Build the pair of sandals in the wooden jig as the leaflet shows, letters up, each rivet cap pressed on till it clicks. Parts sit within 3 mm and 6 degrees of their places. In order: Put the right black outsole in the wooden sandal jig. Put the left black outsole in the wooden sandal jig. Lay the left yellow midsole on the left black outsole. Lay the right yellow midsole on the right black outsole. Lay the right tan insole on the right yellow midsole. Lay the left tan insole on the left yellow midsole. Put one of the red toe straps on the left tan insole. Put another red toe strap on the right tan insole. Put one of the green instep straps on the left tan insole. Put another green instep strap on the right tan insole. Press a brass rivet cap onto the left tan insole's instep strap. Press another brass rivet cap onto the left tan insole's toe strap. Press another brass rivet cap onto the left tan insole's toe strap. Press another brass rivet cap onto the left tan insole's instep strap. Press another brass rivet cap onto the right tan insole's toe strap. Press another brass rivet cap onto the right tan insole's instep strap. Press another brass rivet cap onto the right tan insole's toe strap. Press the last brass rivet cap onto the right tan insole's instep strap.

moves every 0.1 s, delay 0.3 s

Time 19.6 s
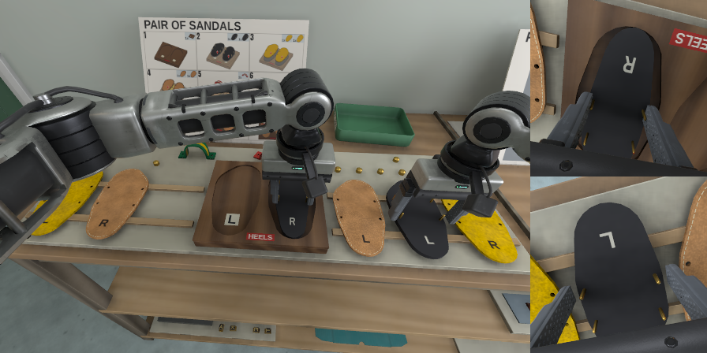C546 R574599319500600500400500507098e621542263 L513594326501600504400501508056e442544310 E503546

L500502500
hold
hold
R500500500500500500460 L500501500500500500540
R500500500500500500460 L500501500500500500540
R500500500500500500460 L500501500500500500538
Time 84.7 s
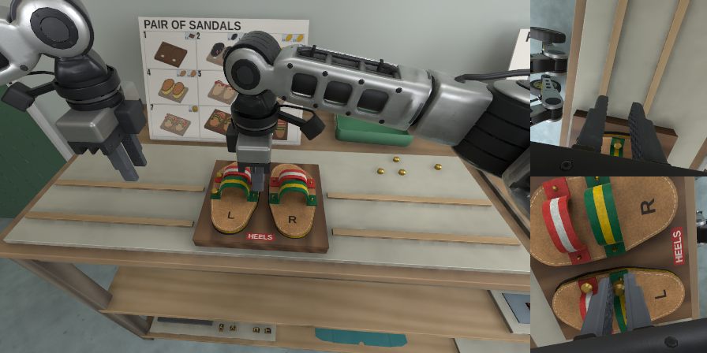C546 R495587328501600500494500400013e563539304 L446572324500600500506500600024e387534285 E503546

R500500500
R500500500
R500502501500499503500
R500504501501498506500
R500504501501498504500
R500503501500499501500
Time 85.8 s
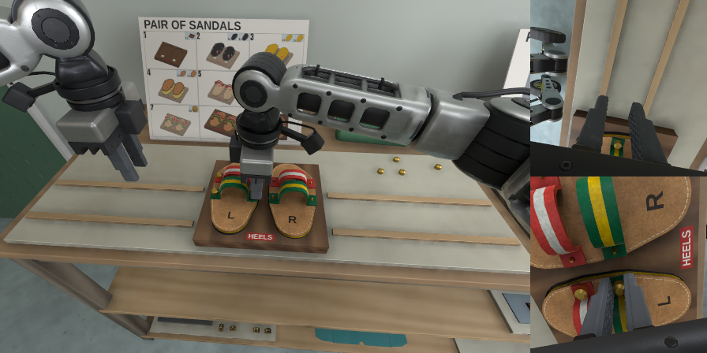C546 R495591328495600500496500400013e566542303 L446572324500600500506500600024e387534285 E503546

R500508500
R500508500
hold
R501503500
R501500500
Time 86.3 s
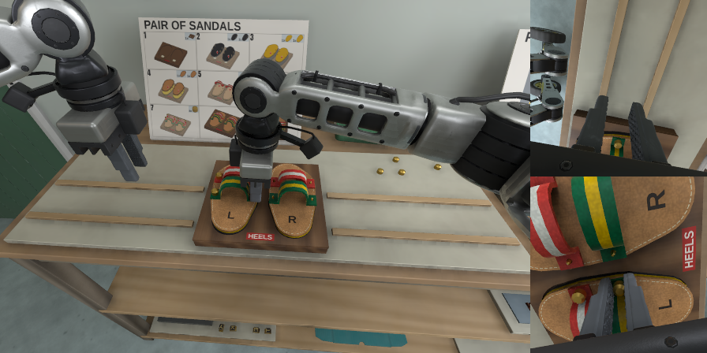C546 R495593328494600501496500400014e565543303 L446572324500600500506500600024e387534285 E503546

R501498500
R501496500
R501496500500502500500
R501496499500503500500
R501497499500503497500
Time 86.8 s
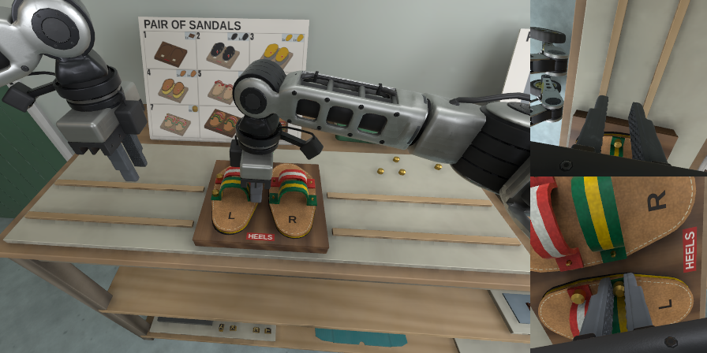C546 R495592328495600500496500400013e565542303 L446572324500600500506500600024e387533285 E503546

R501498500500501494500
R501498500
hold
hold
R501499500500501499500
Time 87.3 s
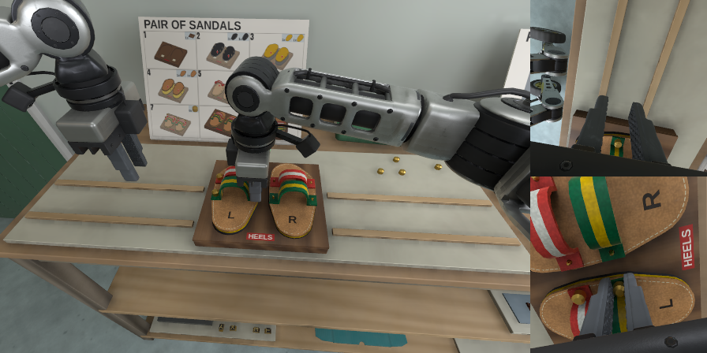C546 R495592328500600500493500400013e563541303 L446572324500600500506500600024e387533285 E503546

R501500500
R501501500
hold
hold
R501501500
hold
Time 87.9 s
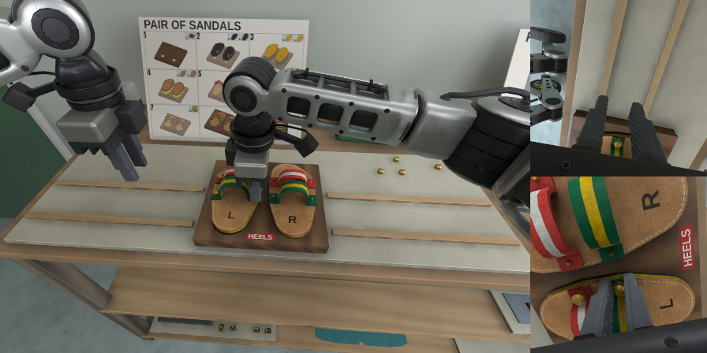C546 R495592328500600500493500400013e563541304 L446572324500600500506500600024e387534285 E503546

hold
R501500500500501500511
hold
R500498500
R499491500
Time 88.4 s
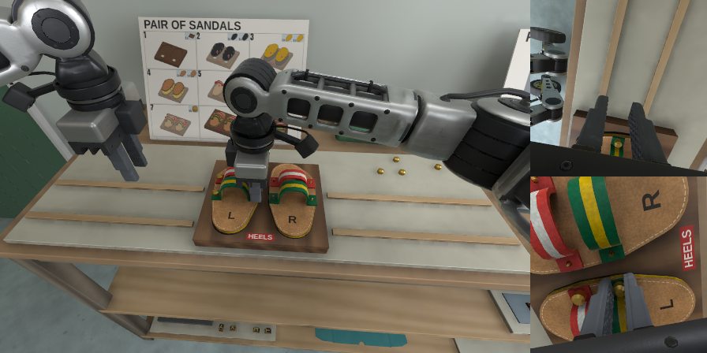C546 R495592328500600500492500400017e563541304 L446572324500600500506500600024e387534285 E503546

R501482501
R510476504499499500500
R521475508
R534481512500500500500
R543489516e532491494
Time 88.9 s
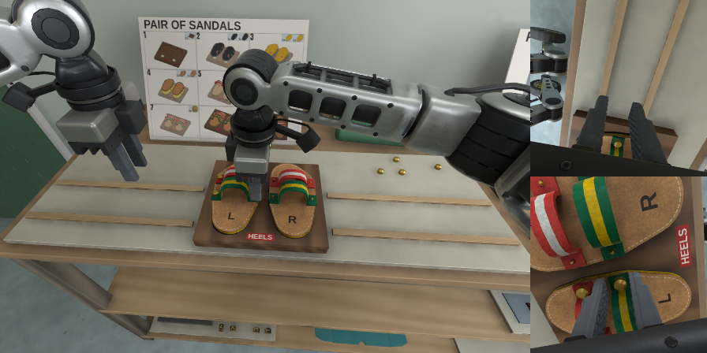C546 R496587328500600500492500400024e564538304 L446572324500600500506500600024e387534285 E503546

R548495518
R549498518
R549500518
R549500518
R549500518
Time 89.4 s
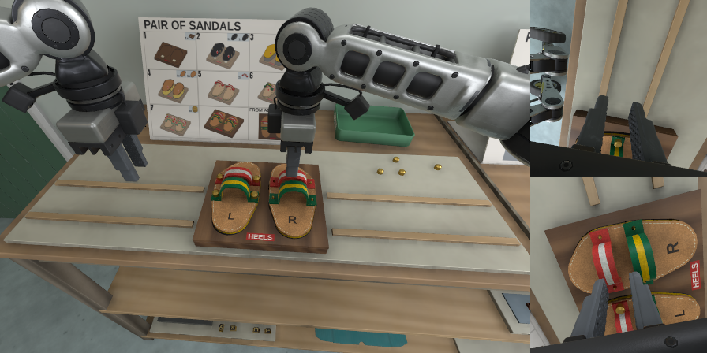C546 R517580336500600500492500400024e581535300 L446573324500600500506500600024e387534285 E503546

R549500518
R549501518
R549502518e517495490
R546508517500499500500
R542515515
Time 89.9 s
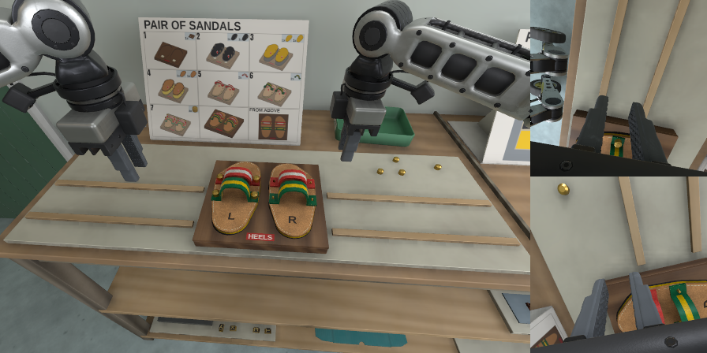C546 R544580346500600500492500400024e594535293 L446573324500600500506500600024e387534285 E503546

R532525511
R520531507
R510528504
R503521501
R500511500
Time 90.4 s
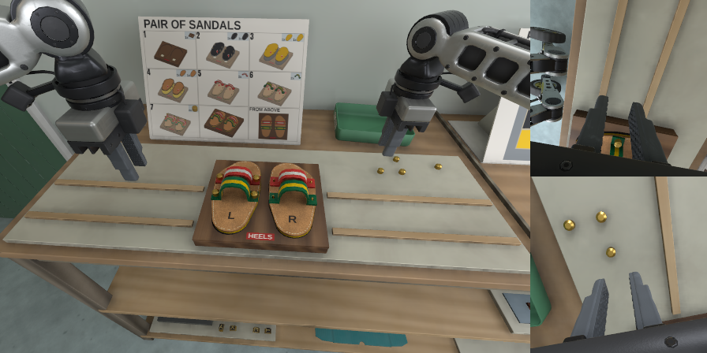C546 R566588353500600499493499400024e599537290 L446572324500600500506500600024e387533285 E503546

hold
hold
hold
R500500500
R500504500
R499511501
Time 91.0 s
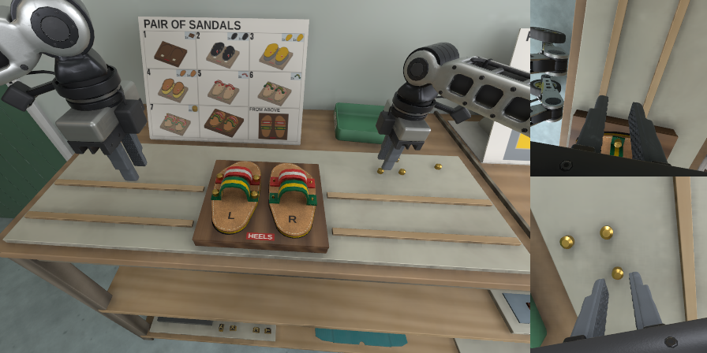C546 R567595354500600500493500400024e599540289 L446572324500600500506500600024e387533285 E503546

R498516501
R499515500
R500510500
hold
R500501500
hold
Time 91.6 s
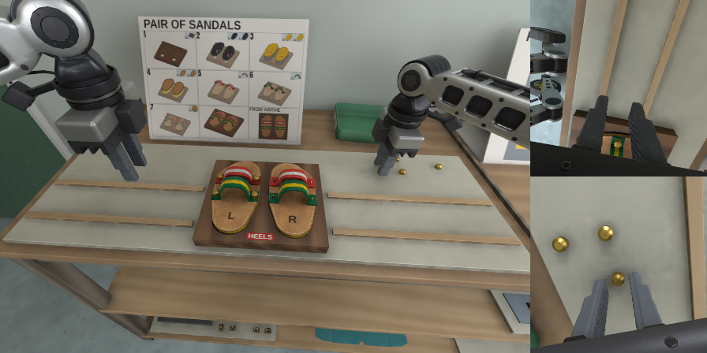C546 R567601354500600500493500400024e598543289 L446572324500600500506500600024e387533285 E503546

hold
R500500500500500500476
hold
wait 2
R500495500
R500486500
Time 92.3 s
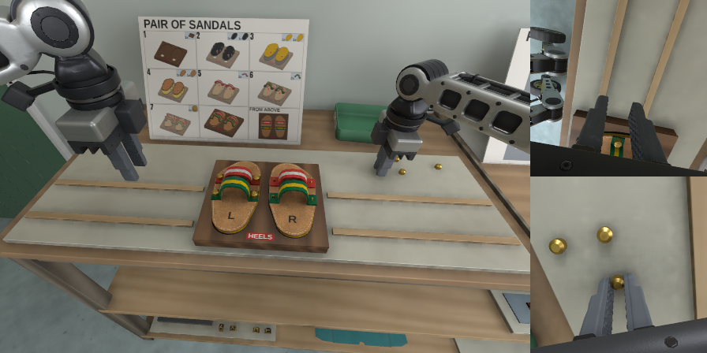C546 R567602354500600500493500400013e598543289 L446572324500600500506500600024e387533285 E503546

R497475499
R492464498e501481502
R483462496
R471468492
R460479489
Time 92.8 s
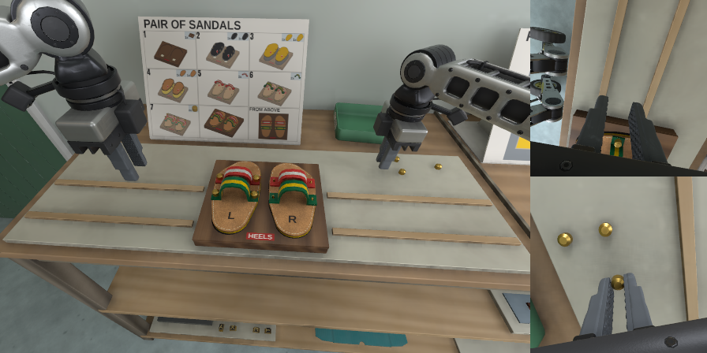C546 R565592354500600500493500400013e599538290 L446572324500600500506500600024e387533285 E503546

R452488487
R449496486
R448500486
R448501487
R448501486e473499512
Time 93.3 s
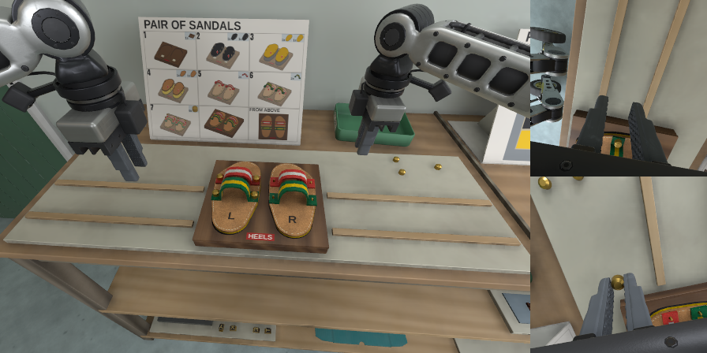C546 R543581348501600500493500400013e592535295 L446572324500600500506500600024e387534285 E503546

R449501486
R449501487
R454505488
R463509490
R476513493
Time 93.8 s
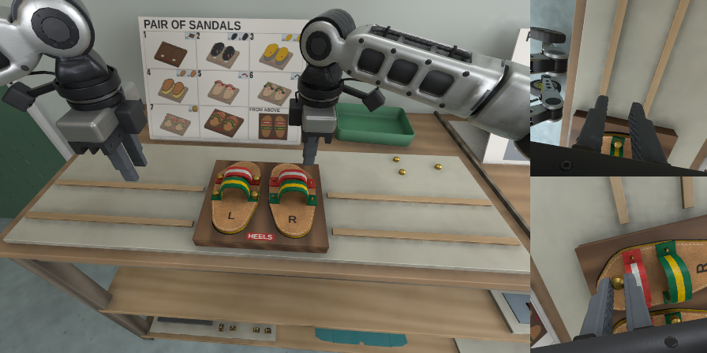C546 R515582341501600500493500400013e575535302 L446572324500600500506500600024e387533285 E503546

R489516497
R497514499
hold
R500501501
hold
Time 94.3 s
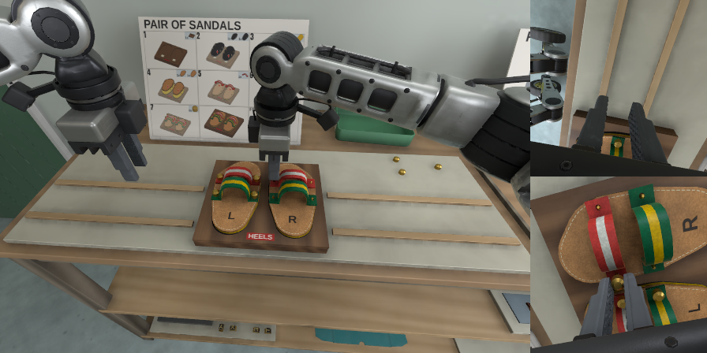C546 R503589337500600500493500400013e567539303 L446572324500600500506500600024e387533285 E503546

hold
R500502501
R500505502
R500506501
R500505500
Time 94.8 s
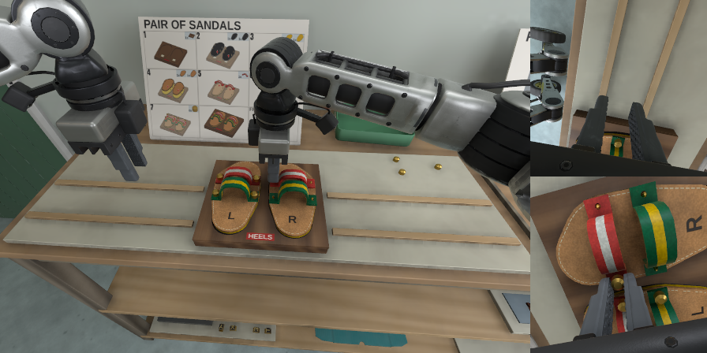C546 R503589338500600500493500400013e567540303 L446572324500600500506500600024e387533285 E503546

R500504500
R500505500
R500507500500500499500
R500508500
hold
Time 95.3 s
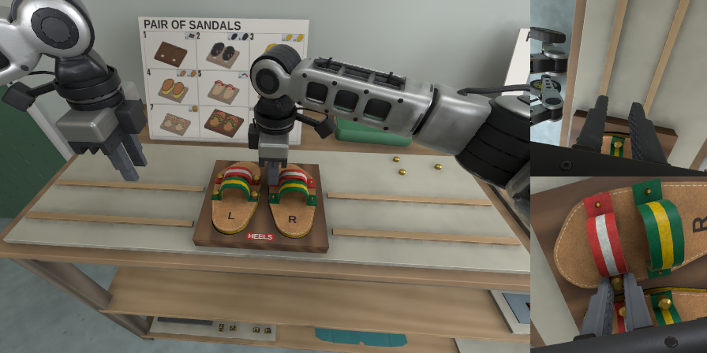C546 R503592338500600500493500400013e566541303 L446572324500600500506500600024e387533285 E503546

hold
R501503500
R501500500
R501497500
R500496500
R500496500
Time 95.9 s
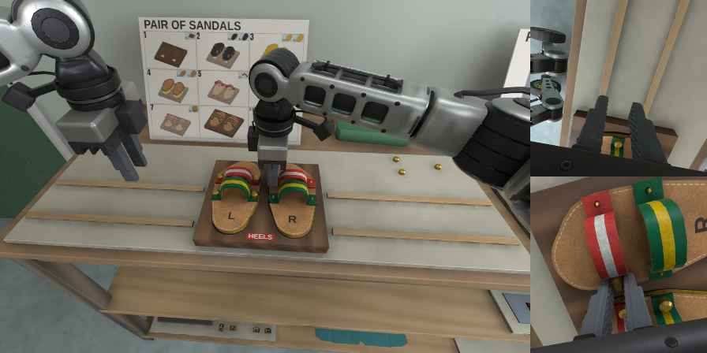C546 R503593338501600500493500400013e566541303 L446572324500600500506500600024e387533285 E503546

hold
hold
hold
R500500500
R500501500
R500502500
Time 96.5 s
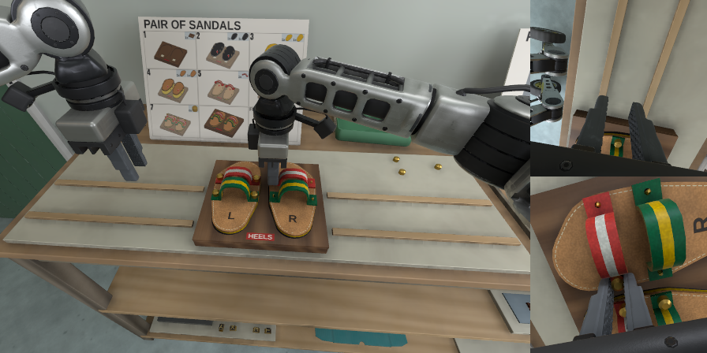C546 R503592338501600500493500400013e566541303 L446572324500600500506500600024e387533285 E503546

R500503500
hold
hold
hold
R501500500500500500511
hold
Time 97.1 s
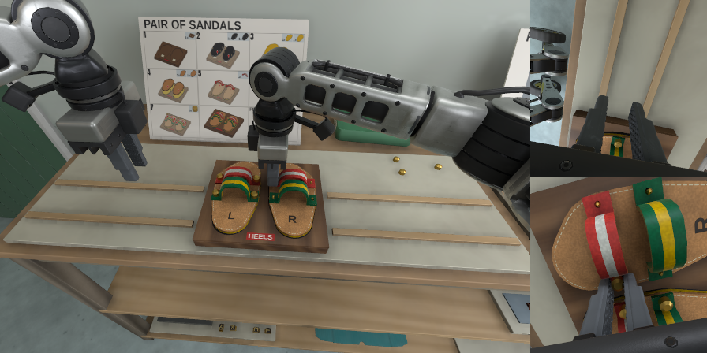C546 R503592338501600500493500400013e566541303 L446572324500600500506500600024e387533285 E503546

hold
hold
R500495500
R500486500e501490501
R504479501e504486501
R511476502
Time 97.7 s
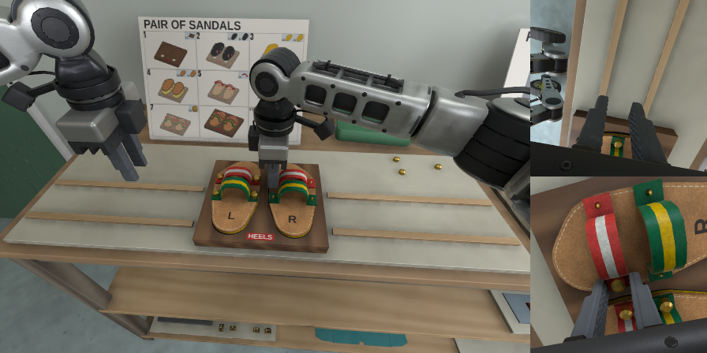C546 R503592338501600500493500400024e566541303 L446572324500600500506500600024e387533285 E503546

R523480505
R537486508
R547493510
R551497510
R552500510500499500500
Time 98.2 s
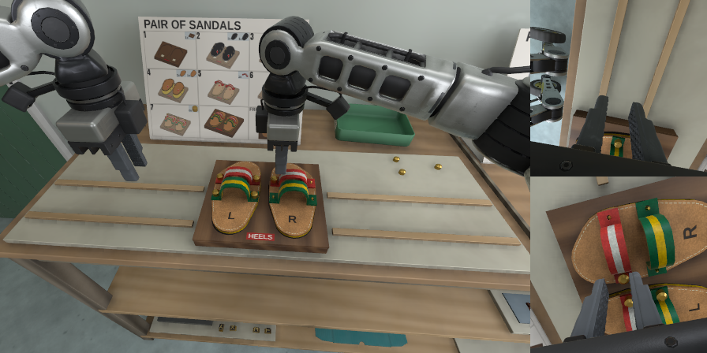C546 R511582340501600500493500400024e574535302 L446572324500600500506500600024e387533285 E503546

R552501511e531498486
R552500511e528495486
R552500511
R553500511
R553500512500500500500
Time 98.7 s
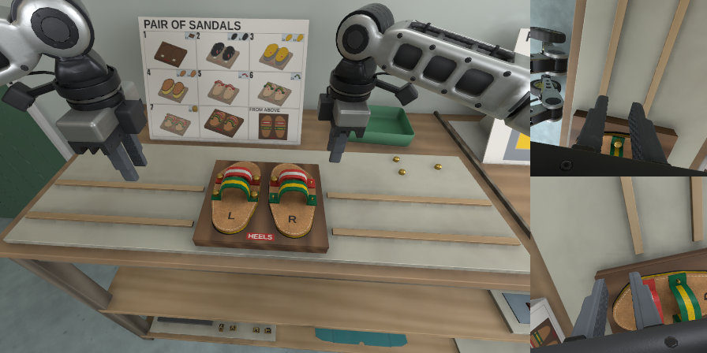C546 R539581345501600500494500400024e592535295 L446572324500600500506500600024e387534285 E503546

R551504511
R549509511
R542517509
R531527506
R518530504
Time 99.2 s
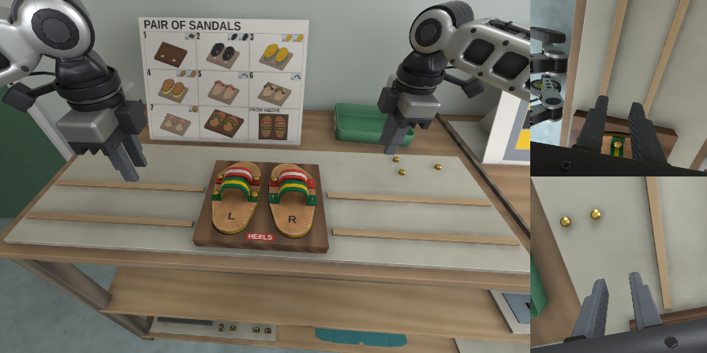C546 R568582351500600500494500400024e602535288 L446572324500600500506500600024e387534285 E503546

R508525502
R502516501
R499507500e500500500
Re501497499
R500499500
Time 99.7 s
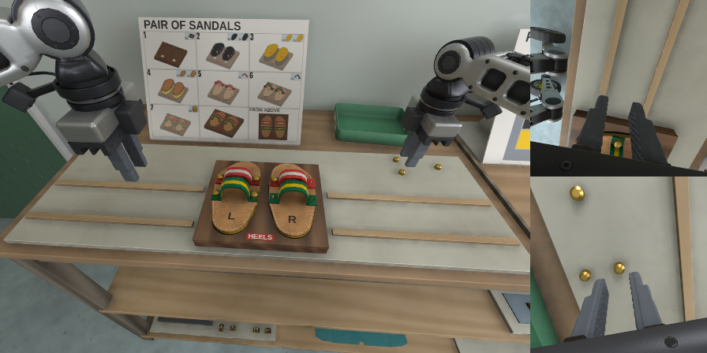C546 R580595354500600500494500400024e603540286 L446572324500600500506500600024e387534285 E503546

hold
R500504500500500501500
R499511499
R499515498500501500500
R499514499
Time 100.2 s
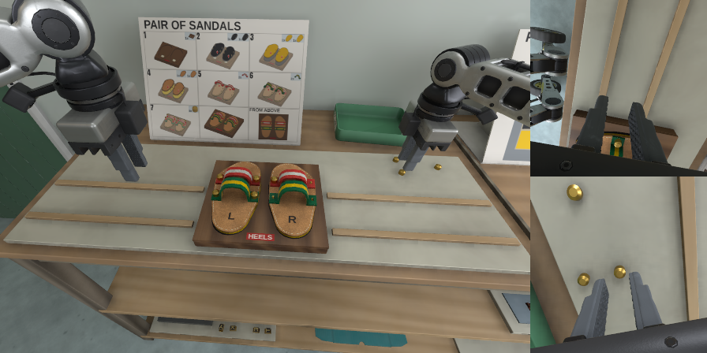C546 R580596354500600500494500400024e603540286 L446573324500600500506500600024e387534285 E503546

R500510500
hold
hold
hold
R500500500500500500476
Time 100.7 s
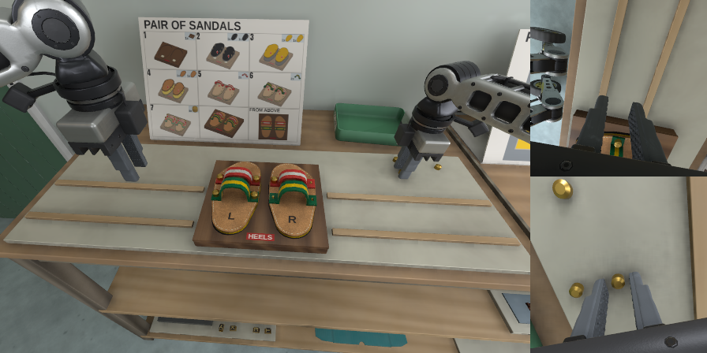C546 R579602354500600500493500400024e603543285 L446573324500600500506500600024e387534285 E503546

hold
hold
hold
R500495500
R500486500
R499474500
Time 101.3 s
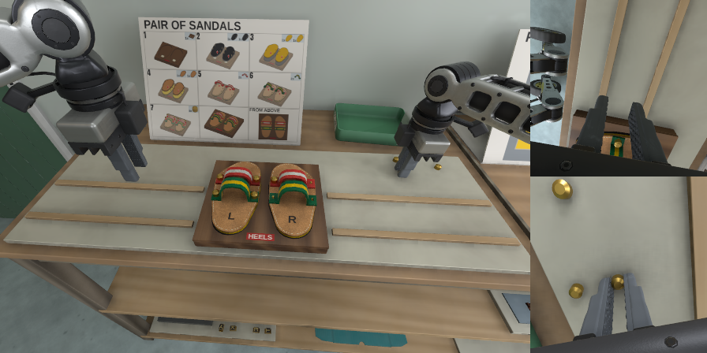C546 R579602354500600500493500400013e603543285 L446573324500600500506500600024e387534285 E503546

R498463499
R492457497
R482458493
R470467489e497485504
R460480486e494490506
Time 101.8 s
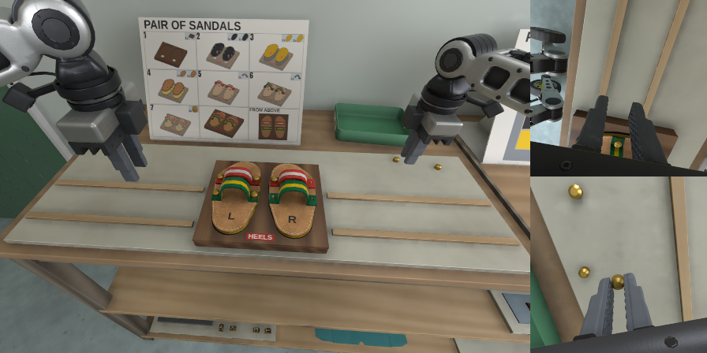C546 R578587353500600500493500400013e604537286 L446573324500600500506500600024e387534285 E503546

R453490484e491498507
R450496483e488502509
R450499483e485502511
R450501482e482501513
R450500482e479500514
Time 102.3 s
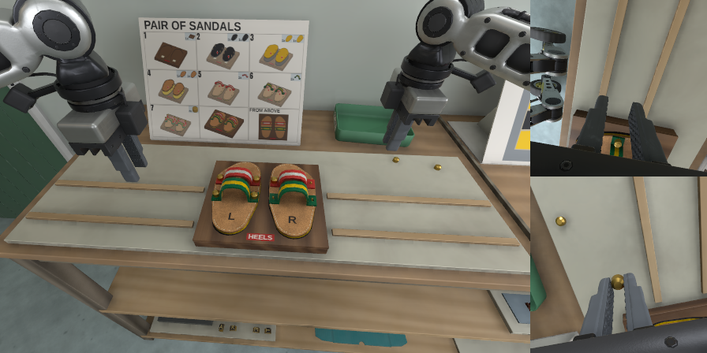C546 R556577345500600500493500400013e600534289 L446573324500600500506500600024e387534285 E503546

R450499483e477500514
R449500483
R449500483
R450502482
R451506482
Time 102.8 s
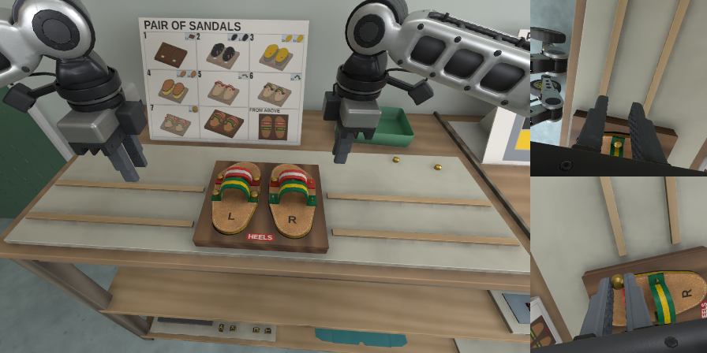C546 R528576336500600500493500400013e588533297 L446572324500600500506500600024e387533285 E503546

R458513485
R469521490
R481525494
R492523497e495510500
R498516499e502503499
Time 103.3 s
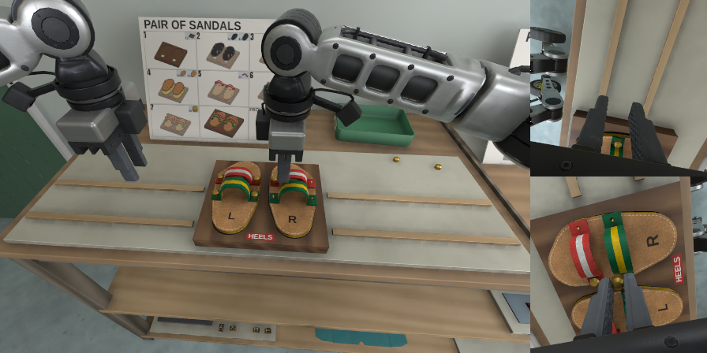C546 R504582327500600500493500400013e572537303 L446572324500600500506500600024e387533285 E503546

Re502502499
hold
hold
hold
R501504502
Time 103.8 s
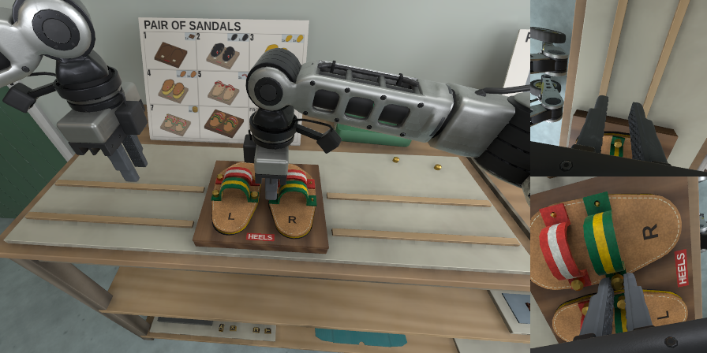C546 R502589326500600500493500400013e570540303 L446573324500600500506500600024e387534285 E503546

R502508503
R501507502
R500505500
R500505500
R500506500
R500506500
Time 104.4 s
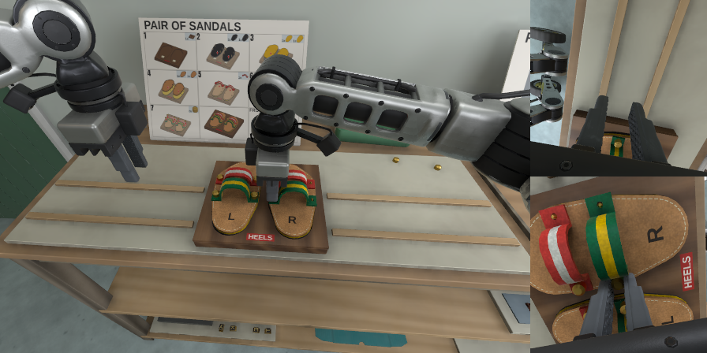C546 R503591327500600500493500400013e570541302 L446573324500600500506500600024e387534285 E503546

R500509500
R501509500
hold
R501503500
R501500500
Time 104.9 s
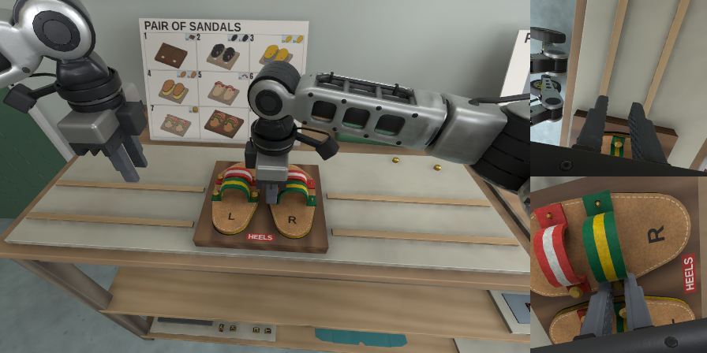C546 R502593327500600500493500400014e570542302 L446573324500600500506500600024e387534285 E503546

R501498500
R501497501
R500497501
hold
R500498500
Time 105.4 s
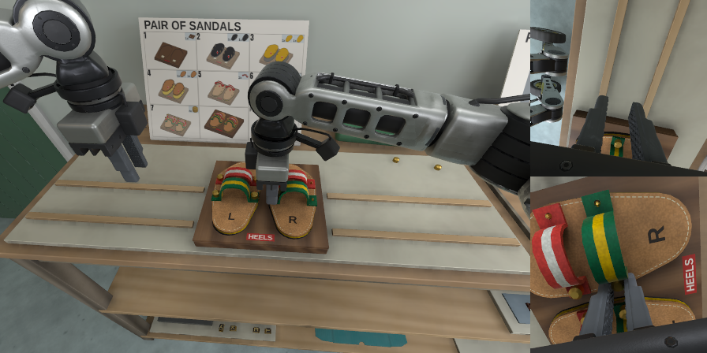C546 R503593327500600500493500400013e570542302 L446573324500600500506500600024e387534285 E503546

hold
hold
R500499500500501499511
hold
R500500500500500500500
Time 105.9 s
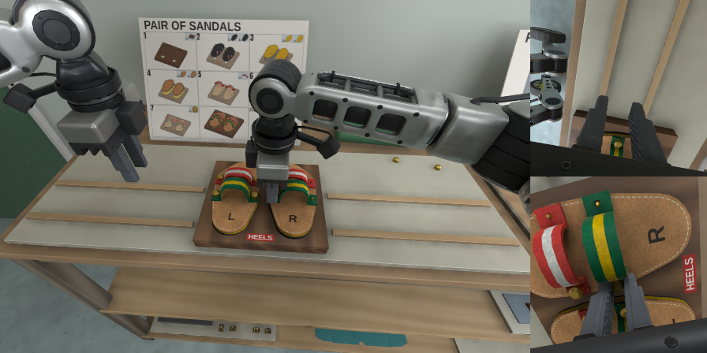C546 R503593327500600500493500400013e570542302 L446573324500600500506500600024e387534285 E503546

hold
R500499499
R500490499
R501481500
R505474503
